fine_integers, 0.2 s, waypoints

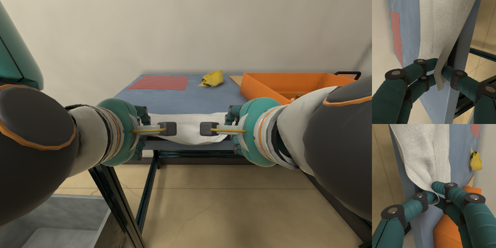R 443 -104 35, 85 -2 -52, 52 0 85, 0, tips 0 -6 146, 12 5 147, -12 3 148. L 446 95 34, 86 0 -52, -52 -1 -86, 0, tips 0 19 144, 12 1 145, -12 4 145. Base. Head 0 32. Camera 198 0 199, 85 0 -53, 0 -100 0
44335,-10374,3450,16059,15856,8842,0,0,-610,14632,1152,475,14699,-1151,273,14768,44575,9501,3358,-16027,15921,-9096,0,0,1891,14362,1152,51,14470,-1152,442,14474,0,0,0,-11,5598

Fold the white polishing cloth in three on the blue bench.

44235,-10374,3250,16058,15857,8841,0,0,1187,13678,1151,-900,14096,-1151,-1213,14031,44477,9500,3156,-16026,15924,-9095,0,0,1491,14262,1151,367,14402,-1151,601,14390,7,-13,0,13,5596
